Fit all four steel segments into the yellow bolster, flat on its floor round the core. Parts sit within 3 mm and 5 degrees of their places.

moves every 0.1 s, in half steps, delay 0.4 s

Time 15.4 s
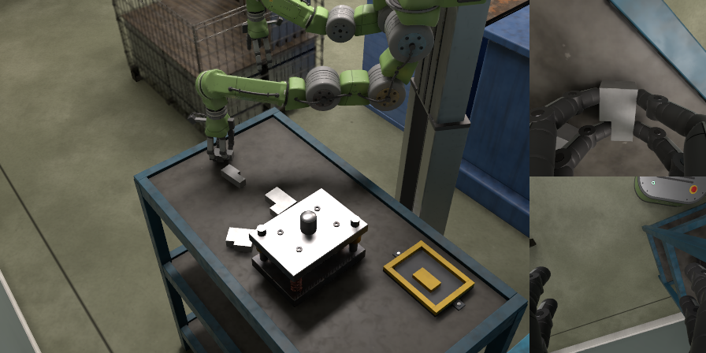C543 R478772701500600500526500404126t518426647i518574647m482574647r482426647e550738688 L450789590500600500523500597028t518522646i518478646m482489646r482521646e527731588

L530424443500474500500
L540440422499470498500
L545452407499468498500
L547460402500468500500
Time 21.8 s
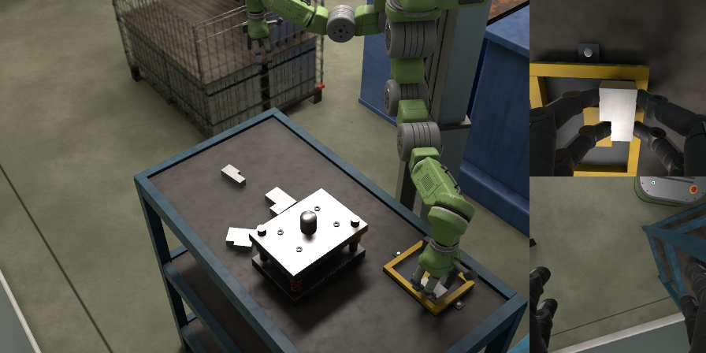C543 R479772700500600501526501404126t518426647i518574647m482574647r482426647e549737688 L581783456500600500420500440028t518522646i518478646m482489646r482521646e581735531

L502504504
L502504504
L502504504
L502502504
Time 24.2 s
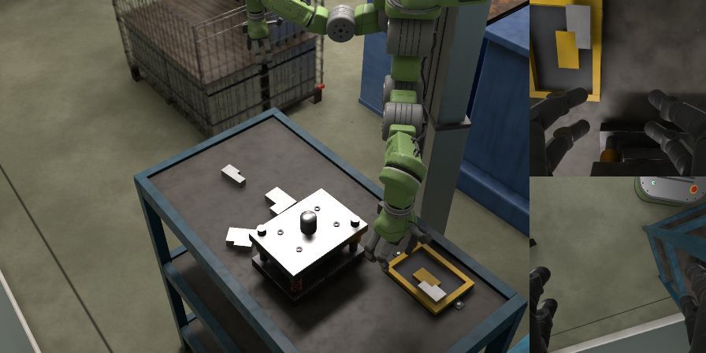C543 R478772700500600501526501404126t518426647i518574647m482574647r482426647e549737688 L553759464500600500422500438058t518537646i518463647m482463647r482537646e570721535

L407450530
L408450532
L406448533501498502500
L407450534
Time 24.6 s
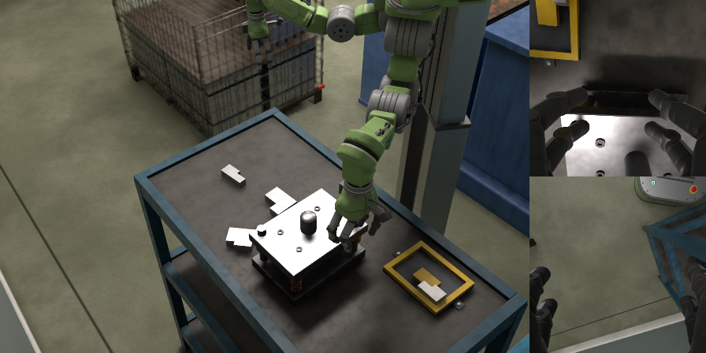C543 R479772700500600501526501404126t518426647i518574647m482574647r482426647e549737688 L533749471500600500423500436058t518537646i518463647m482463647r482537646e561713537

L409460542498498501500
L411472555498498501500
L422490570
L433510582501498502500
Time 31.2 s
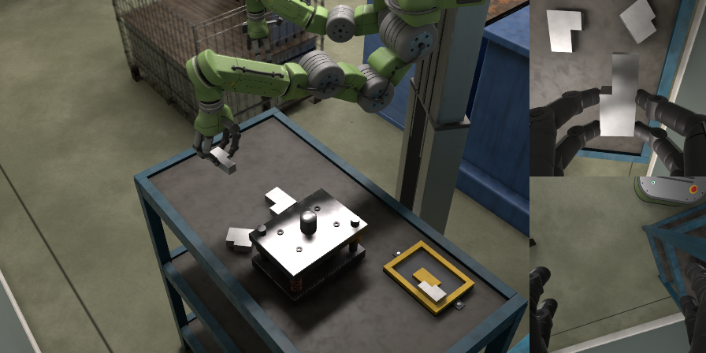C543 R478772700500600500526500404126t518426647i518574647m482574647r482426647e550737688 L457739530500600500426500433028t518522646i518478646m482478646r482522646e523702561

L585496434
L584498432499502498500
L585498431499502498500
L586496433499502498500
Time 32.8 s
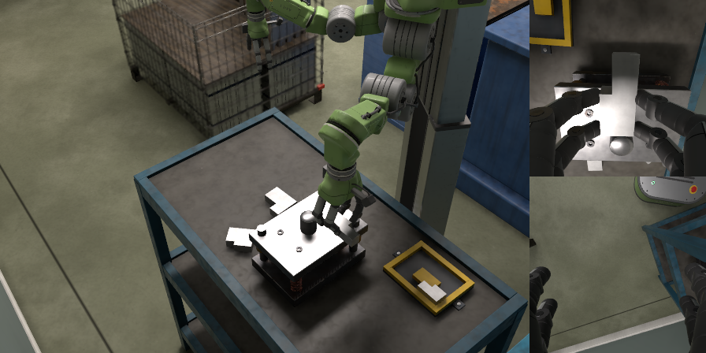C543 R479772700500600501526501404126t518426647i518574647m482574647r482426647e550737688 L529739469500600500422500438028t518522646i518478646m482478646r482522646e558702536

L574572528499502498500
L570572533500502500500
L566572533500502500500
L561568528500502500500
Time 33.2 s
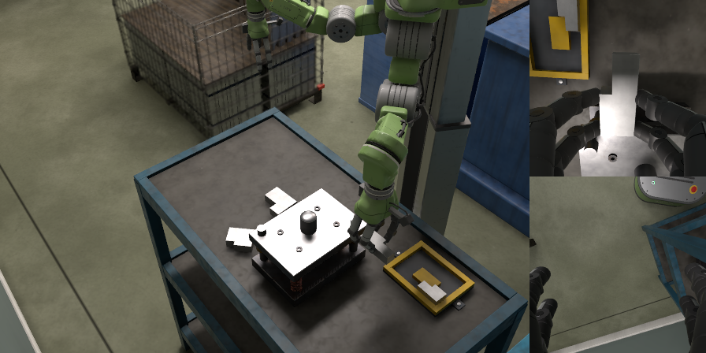C543 R479772700500600501526501404126t518426647i518574647m482574647r482426647e549737688 L547750465500600500421500439028t518522646i518478646m482478646r482522646e566709535

L549560523499502498500
L536552517499502498500
L522540511
L510528506
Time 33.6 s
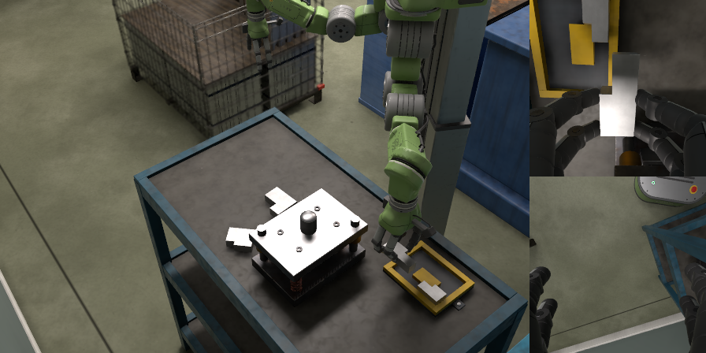C543 R479772700500600501526501404126t518426647i518574647m482574647r482426647e549737688 L562766471500600500420500440028t518522646i518478646m482478646r482522646e574722544

L504512503
L502504504
hold
hold
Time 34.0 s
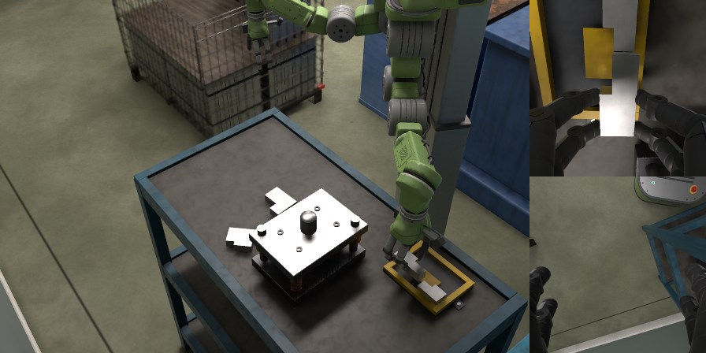C543 R479772700500600501526501404126t518426647i518574647m482574647r482426647e549737688 L568778474501600499419500441028t518522646i518478646m482478646r482522646e577730549

hold
hold
hold
L501494506
hold
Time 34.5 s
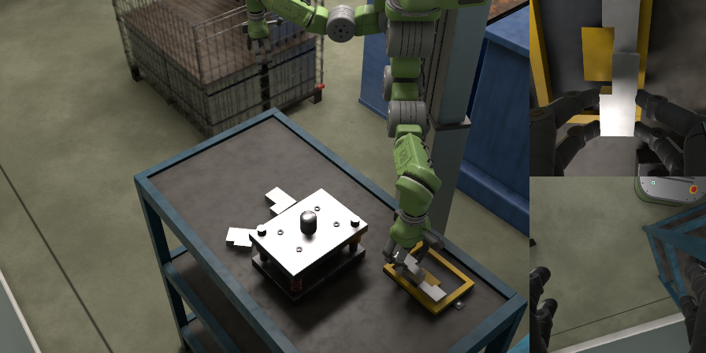C543 R479772700500600501526501404126t518426647i518574647m482574647r482426647e549737688 L568779474501600499419500441028t518522646i518478646m482478646r482522646e577731550

Le501518493
Le500518491
Le501512493
hold
hold
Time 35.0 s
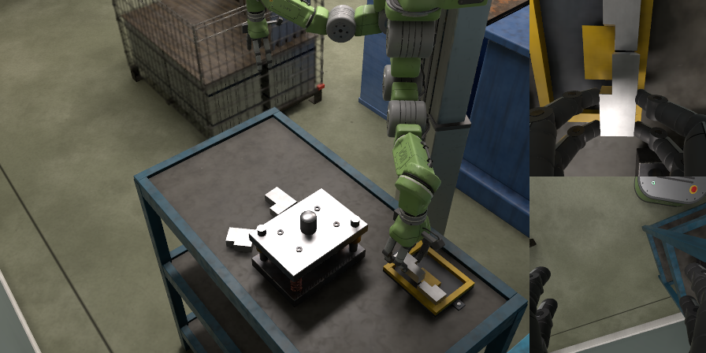C543 R479772700500600501526501404126t518426647i518574647m482574647r482426647e549737688 L568779474501600499419500441028t518522646i518478646m482478646r482522646e577731550

hold
L501496502498502501500
L500500500
L501502502
L501504502
L502506504
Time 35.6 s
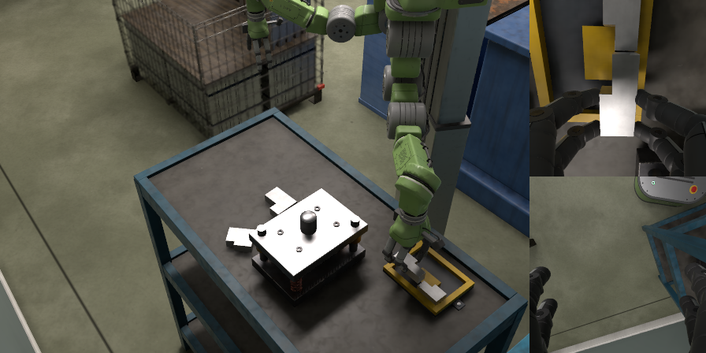C543 R479772700500600501526501404126t518426647i518574647m482574647r482426647e549737688 L568779474501600499419500441028t518522646i518478646m482478646r482522646e577733550

L502506504
L504506503
L504506503
L502506504
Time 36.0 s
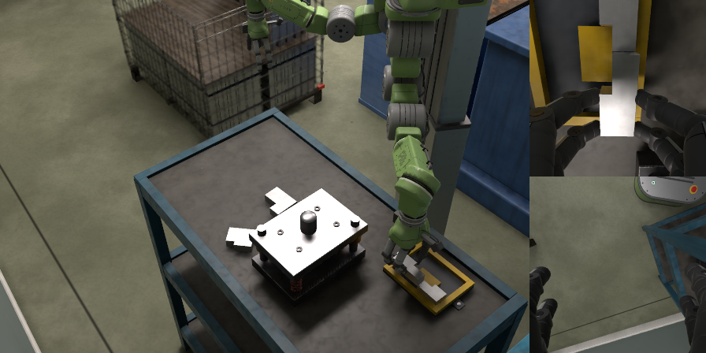C543 R478772700500600501526501404126t518426647i518574647m482574647r482426647e549737688 L568781474500600499419500442028t518522646i518478646m482478646r482522646e577734550

L500506504
L501506502
L501506502
L502506504
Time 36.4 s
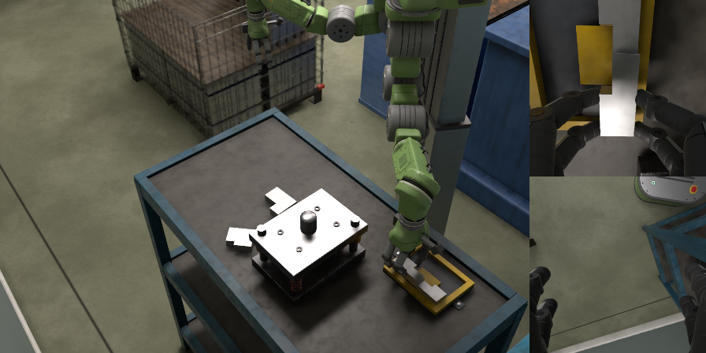C543 R479772700500600501526501404126t518426647i518574647m482574647r482426647e549737688 L568784474501600499419500442028t518522646i518478646m482478646r482522646e577735550

L502504504
L502502504
Le500510496
hold
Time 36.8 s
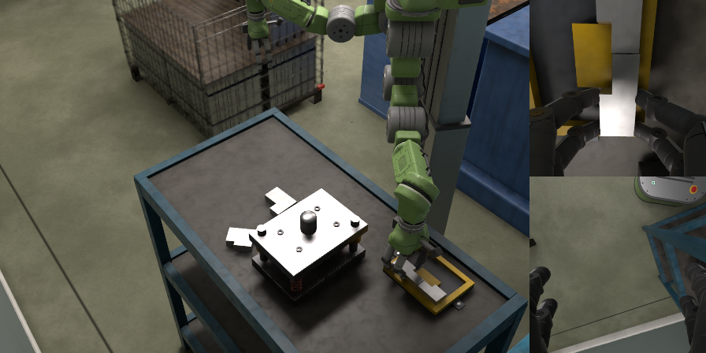C543 R479772700500600501526501404126t518426647i518574647m482574647r482426647e549737688 L568786474501600499419500442028t518522646i518478646m482478646r482522646e577736550

hold
L502502504t500475489i500536482m500536482r500465483
L502500504t500491497i500514496m500513496r500487496
Lt500501500i500500501m500500501r500500501
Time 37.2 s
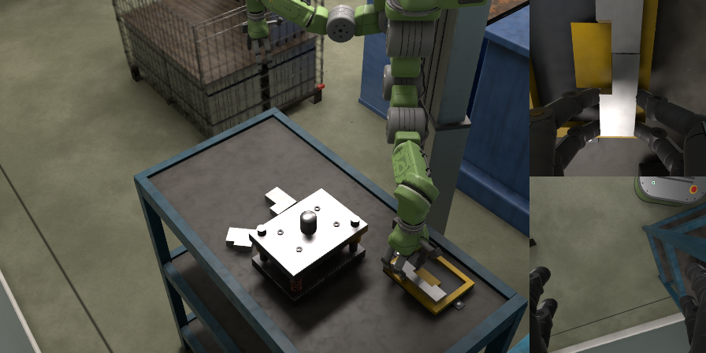C543 R479772700500600501526501404126t518426647i518574647m482574647r482426647e549737688 L568787474500600499419500442028t518522646i518478646m482478646r482522646e577737550

L501496502t500501500i500499500m500499500r500501500
L501480502t500501500i500499500m500499500r500501500
L501460502t500501499i500498499m500498499r500501499
L490436499500496500500t500505500i500495500m500495500r500505500
L478422494500492500500t500511500i500489500m500489500r500511500
L462412489500488500500t500516500i500485500m500484500r500516500
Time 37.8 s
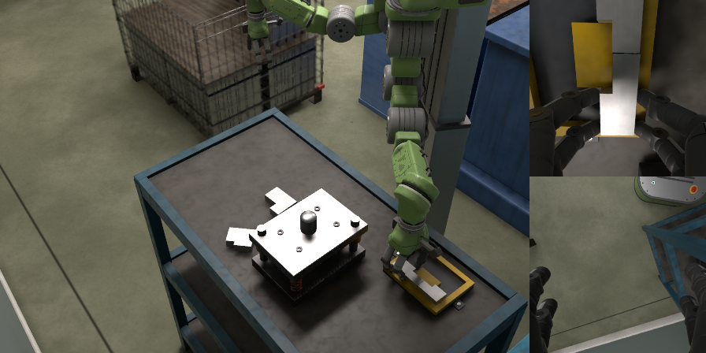C543 R479772700500600501526501404126t518426647i518574647m482574647r482426647e549737688 L568786474500600499419500442033t518525646i518475647m482476647r482525647e577737550

L449412482500486500500t500518500i500482500m500482500r500518500
L438416479500486500500t500514500i500485500m500485500r500515500
L433420477500486500500
L431422478500486500500
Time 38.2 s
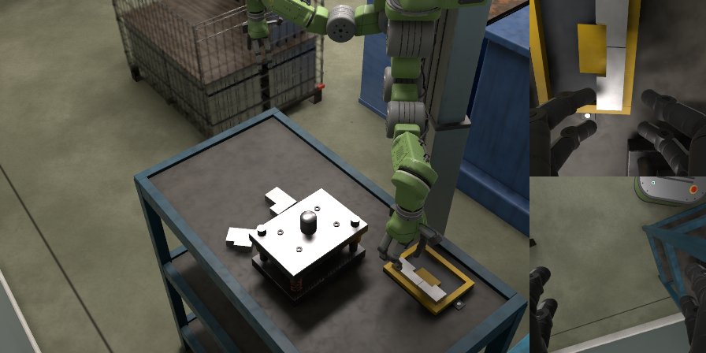C543 R479772700500600501526501404126t518426647i518574647m482574647r482426647e549737688 L565772473501600499421500438048t518533646i518468646m482468646r482532646e576731548

L429424482501486502500
L422430494501486502500
L417440506498486501500
L410456524498486501500
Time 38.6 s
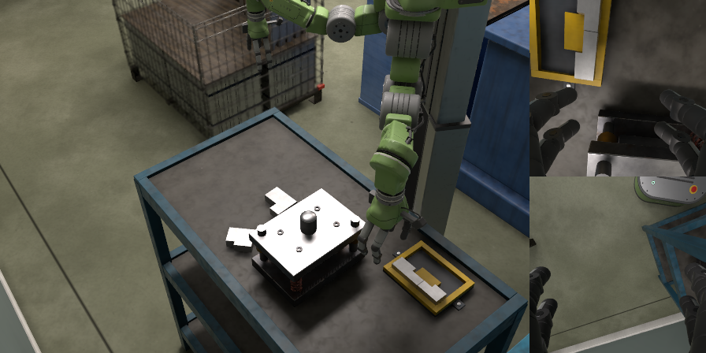C543 R478772700500600501526501404126t518426647i518574647m482574647r482426647e549737688 L551755468501600499428500430081t518549646i518452647m482452646r482548646e570718540

L406472537498486501500
L408486548498486501500
L410494553501486502500
L411496558501486502500
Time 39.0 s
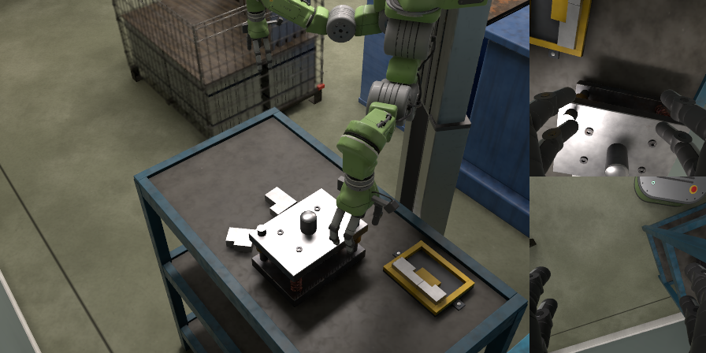C543 R479772700500600501526501404126t518426647i518574647m482574647r482426647e549737688 L533741467501600500436500423082t518549646i518451647m482451646r482549646e561706534

L411498558501486502500
L412498557498486501500
L412498557500486500500
L412498557501484502500
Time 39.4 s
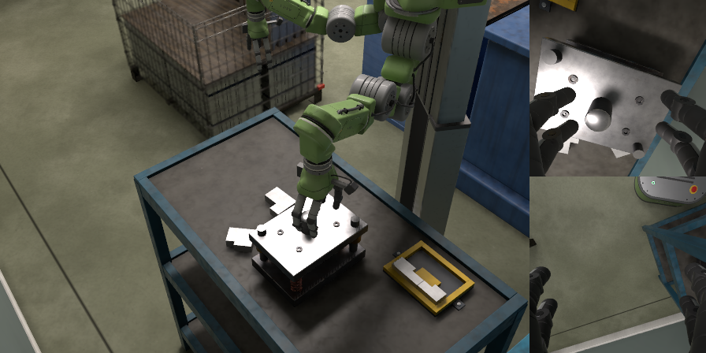C543 R478772700500600501526501404126t518426647i518574647m482574647r482426647e549737688 L512739477501600500445500417082t518549646i518451647m482451646r482549646e552704537

L411500558501486502500
L411502558499486503500
L414508556499486503500
Re498498501 L423530551501486502500e453522514
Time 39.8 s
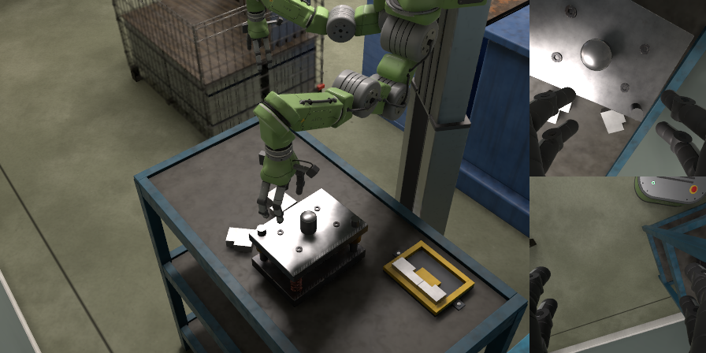C543 R479772700500600501526501404126t518426647i518574647m482574647r482426647e550737688 L493739489502600500454500411082t518549646i518451647m482451646r482549646e542704542

L436556541501486502500
L458580527499486503500e480548513
L481596515499486503500
L495600507499486503500
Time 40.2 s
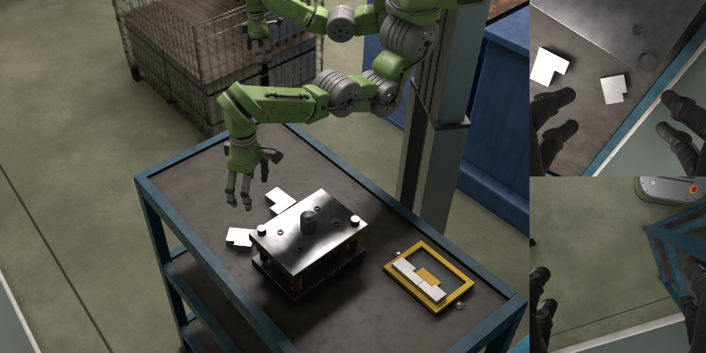C543 R478772700500600501526501404126t518426647i518574647m482574647r482426647e550737688 L473741500501600500464500407082t518549646i518451647m482451646r482549646e531705545

L504596503501488502500
L504580500501490502500
L503566501498490501500
L503548501
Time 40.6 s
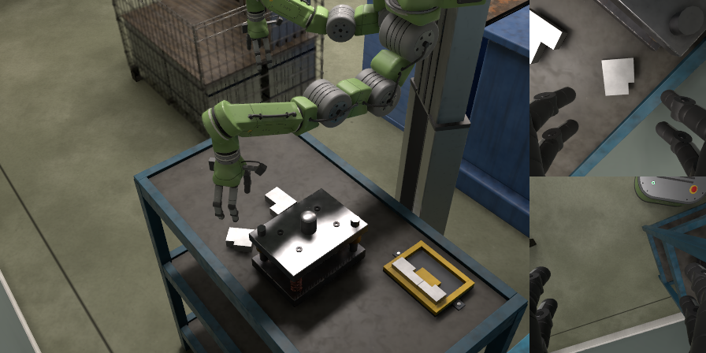C543 R478772700500600501526501404126t518426647i518574647m482574647r482426647e550737688 L465759505501600500474500403082t518549646i518451647m482451646r482549646e526714547

L504532503498496501500
L504514503
hold
L503498501
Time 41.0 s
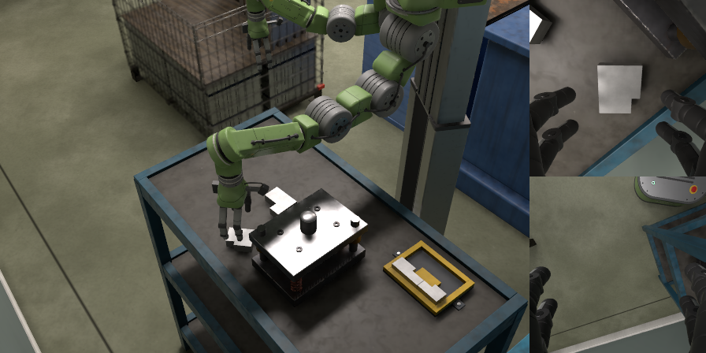C543 R479772700500600501526501404126t518426647i518574647m482574647r482426647e550737688 L465775505501600500482500402082t518549646i518451647m482451646r482549646e527727548

hold
L501500502t500495500i500503500m500503500r500496500
L500512500i500506500m500506500r500494500
L499526498503502501500t500485500i500520499m500520499r500480499
L501532497t500499500i500503500m500503500r500496500
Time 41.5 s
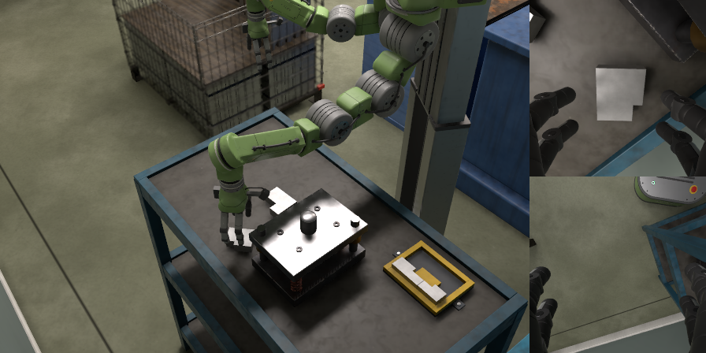C543 R479772700500600501526501404126t518426647i518574647m482574647r482426647e550737688 L465779505500600500483500401082t518549646i518451647m482451646r482549646e528731549

L502532499500500500500i500497500m500497500r500504500
L503526501t500506500
L502516504i500496500
L502506504
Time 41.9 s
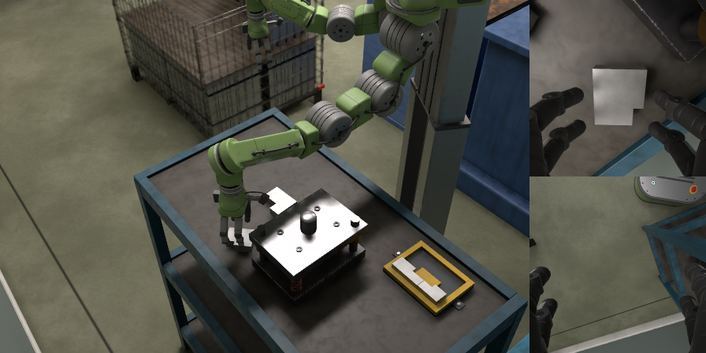C543 R478772700500600501526501404126t518426647i518574647m482574647r482426647e550737688 L465783505500600501482501402060t518539646i518463646m482463646r482537646e527732548

hold
L503498501
hold
hold
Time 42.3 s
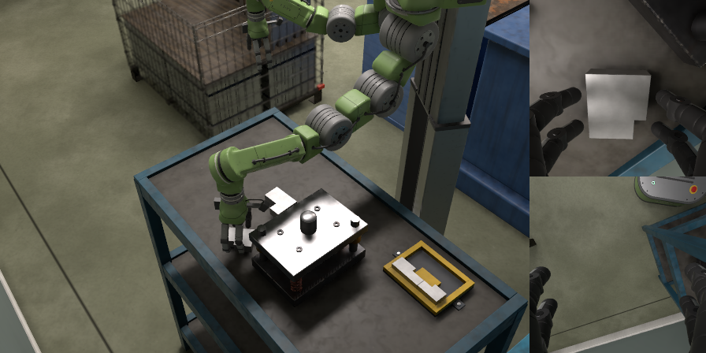C543 R478772700500600501526501404126t518426647i518574647m482574647r482426647e550737688 L464788505500600501482501402072t518545646i518456646m482456646r482544646e527734548

hold
Lt500494500i500505500m500505500r500494500
L504500503
Lt500495500i500505500m500505500
Lt500495500i500505500m500505500r500495500
L501498502t500495500i500505500m500505500r500495500
Lt500495500i500505500m500505500r500495500
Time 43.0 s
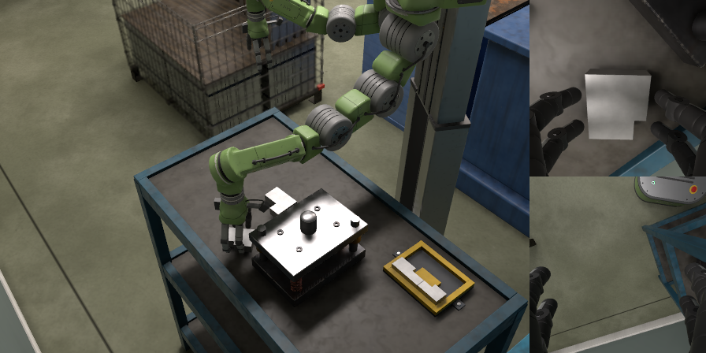C543 R478772700500600501526501404126t518426647i518574647m482574647r482426647e550737688 L465788505500600500482500402067t518541646i518458647m482458646r482542646e528734548

Lt500501500i500501500m500500501r500495500
Lt500501500r500495500
Lr500495500
Lm500500499r500496500
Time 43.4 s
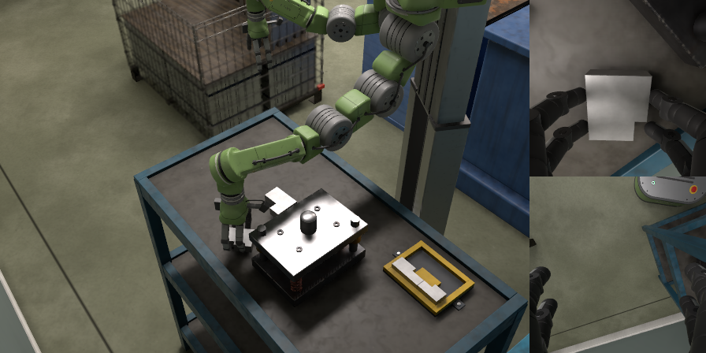C543 R479772700500600501526501404126t518426647i518574647m482574647r482426647e550737688 L465788505500600500482500402057t518536646i518463647m482463646r482536646e528734548

Lr500496500
Lr500496500
Lr500496500
Lr500496500
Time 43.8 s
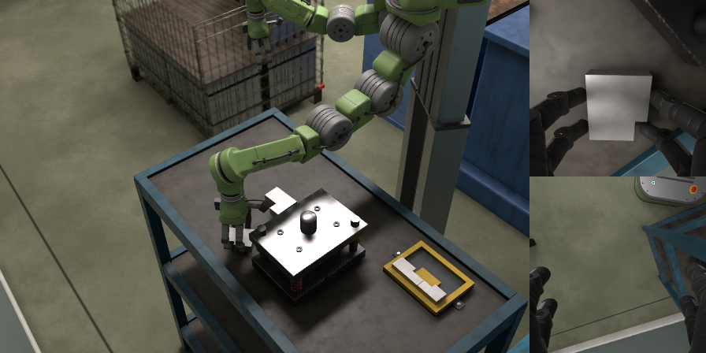C543 R478772700500600501526501404126t518426647i518574647m482574647r482426647e550737688 L464788505500600500482500402058t518537646i518463647m482463647r482530646e528734548

Lr500496500
Lr500496500
Lt500493499i500510499m500509499r500492498
Lt500479495i500530492m500529493r500474489
Lt500468489i500546481m500545482r500459477
Lt500465487i500549477m500549478r500455473
L503494501
L503476501r500456474
L503454501500498500500
L501424502498490501500
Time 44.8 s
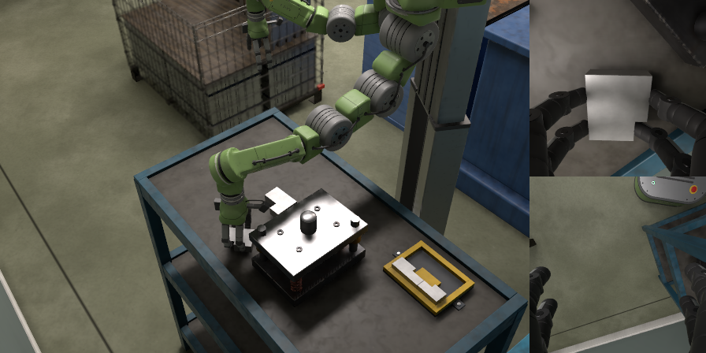C543 R478772700500600501526501404126t518426647i518574647m482574647r482426647e550737688 L465789505500600500482501402052t518534646i518466646m482466646r482522646e528734548

L502398504498480501500
L503384505500474500500
L507382501500470500500
Re496502500 L515386485500468500500e496420484
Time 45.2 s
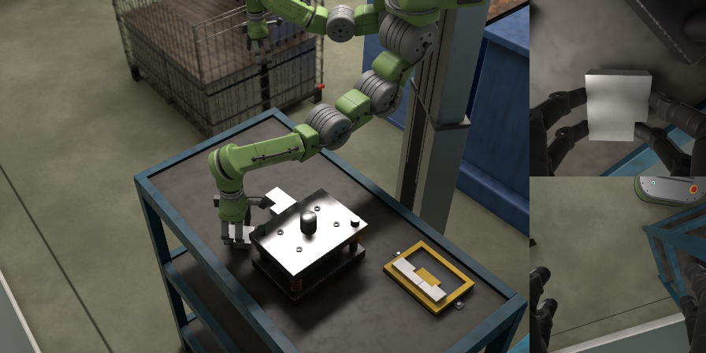C543 R478772700500600501526501404126t518426647i518574647m482574647r482426647e550737688 L464784504501600501484501401052t518534646i518466646m482466646r482522645e527733548

L528396467500468500500
L547422445500468500500
L563452427501468497500
Re496502500 L569474417501468497500e524470455
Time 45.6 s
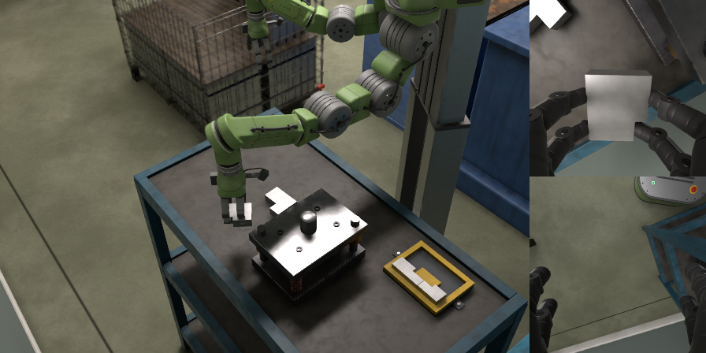C543 R478772700500600501526501404126t518426647i518574647m482574647r482426647e550737688 L465761504500600500504500400052t518534646i518466646m482466646r482522645e526722547

L570484415500468500500e524484453
L571492416500468500500e525494450
L569492417499470498500e523490451
L568492420499470498500e524484453
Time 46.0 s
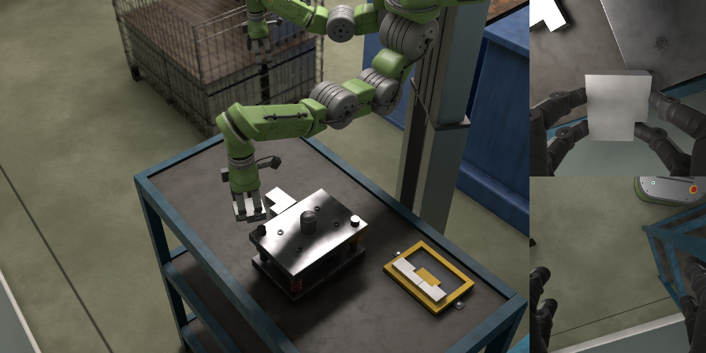C543 R478772700500600500526500404126t518426647i518574647m482574647r482426647e550737688 L475748491500600500527500404052t518534646i518466646m482466646r482522645e529711541

L567490423498472501500e524482453
L569492422498482501500
L570492423499492498500
L580498434
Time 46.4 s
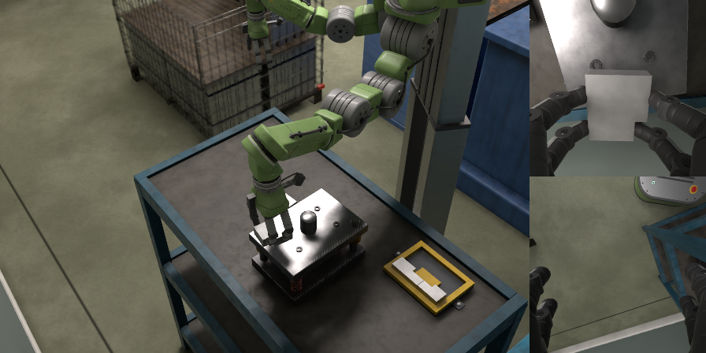C543 R478772700500600501526501404126t518426647i518574647m482574647r482426647e550738688 L490748472500600501549500413052t518534646i518466646m482466646r482522645e535709530

L590504451498500501500
L600512482
L604518512
L602524538e555546538
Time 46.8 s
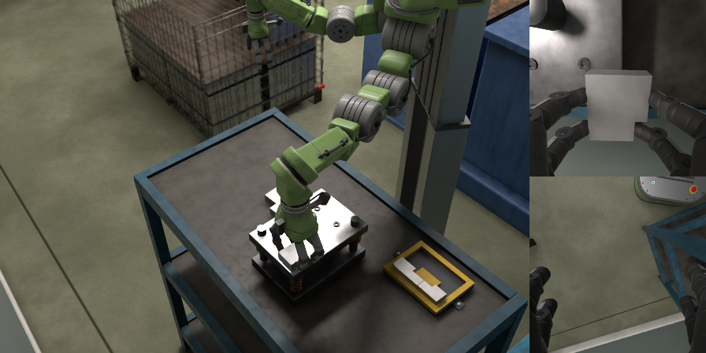C543 R478772700500600501526501404126t518426647i518574647m482574647r482426647e550738688 L504748454501600501559500419052t518534646i518466646m482466646r482522645e541705520

L596524551
L592526557
L592530557
L593530554
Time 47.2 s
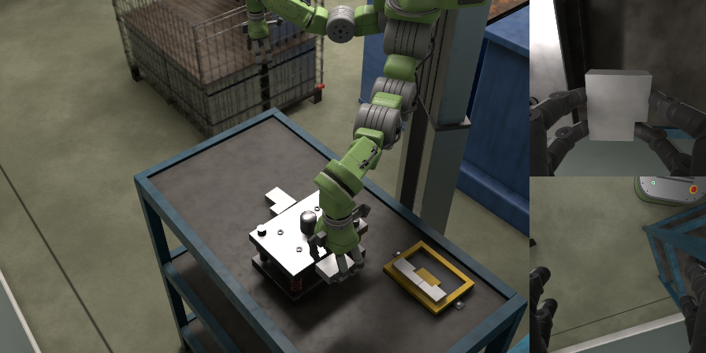C543 R479772700500600501526501404126t518426647i518574647m482574647r482426647e549738688 L525753451500600500559500419052t518534646i518466646m482466646r482522645e552710519

L592530552
L595528553
L593528554
L589530552e537518555
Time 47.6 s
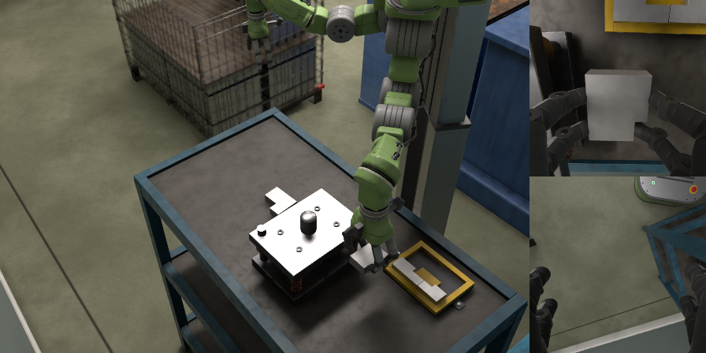C543 R478772700500600501526501404126t518426647i518574647m482574647r482426647e549738688 L545760462500600499559500419052t518534646i518466646m482466646r482522645e565721531

L583530548e531522549
L570530542e523528538
L552532533
L531528520
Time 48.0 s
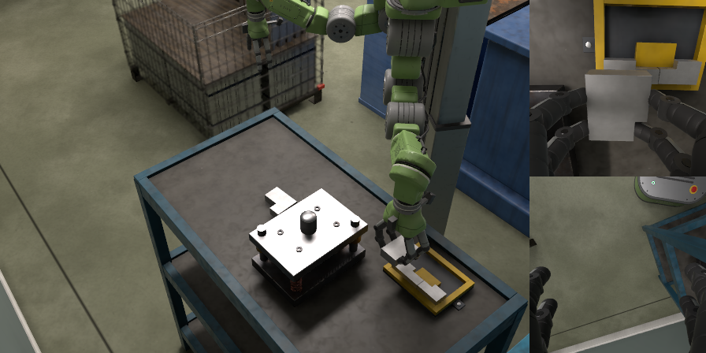C543 R479772700500600501526501404126t518426647i518574647m482574647r482426647e549738688 L565768472500600499559500419052t518534646i518466646m482466646r482522645e575728544

L515524510
L505512504
L500502504
hold
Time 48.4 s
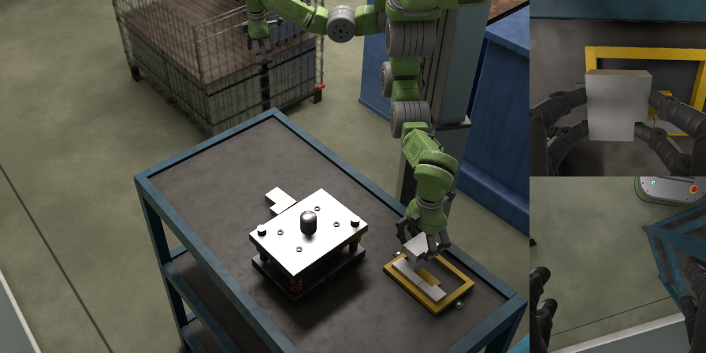C543 R479772700500600501526501404126t518426647i518574647m482574647r482426647e549738688 L578775480500600500559500419052t518534646i518466646m482466646r482522645e580735553

L502496504r500457475
hold
hold
hold
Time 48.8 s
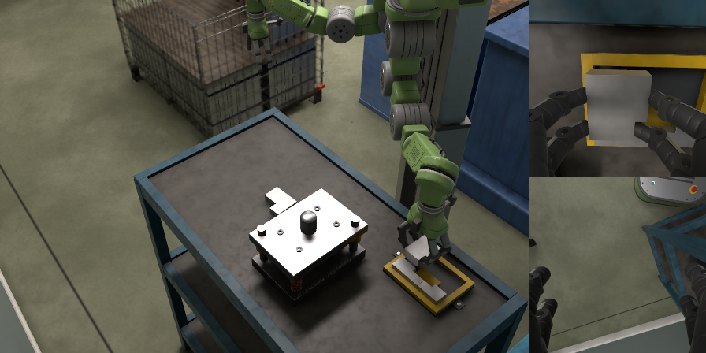C543 R478772700500600501526501404126t518426647i518574647m482574647r482426647e549738688 L579779480500600500559500419052t518534646i518466646m482466646r482522645e581737554

L502494504502500499500
L501496502
L499498503501500497500
L499500503
L502502504
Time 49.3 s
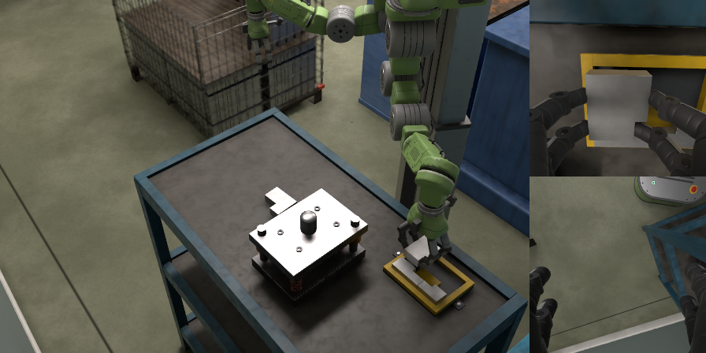C543 R479772700500600501526501404126t518426647i518574647m482574647r482426647e549738688 L579779480500600500559500419052t518534646i518466646m482466646r482522645e581737554

L504504503
L502506504
L502506504
L502504504
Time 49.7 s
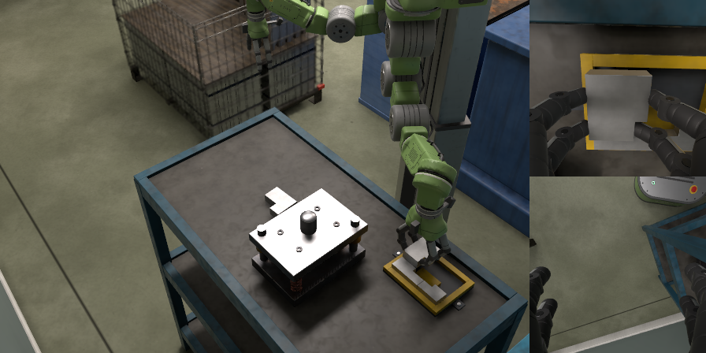C543 R479772700500600501526501404126t518426647i518574647m482574647r482426647e549738688 L579781480502600501559500419052t518534646i518466646m482466646r482522645e580738554

L502504504
L502504504
L502504504
L504504503
